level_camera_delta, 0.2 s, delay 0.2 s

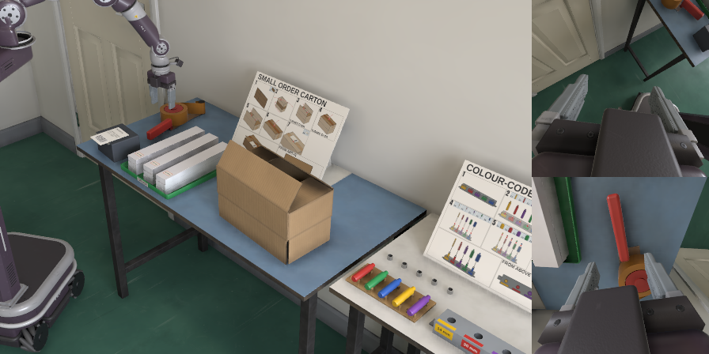R -376 1124 2264, -2 100 -1, -86 -1 51, 70. L -960 919 2558, 66 75 4, 7 0 -100, 94. Base. Camera 2014, 0 54 84, 100 0 0

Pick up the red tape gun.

R501508507501500499500 L499500499500500500500 B500500500
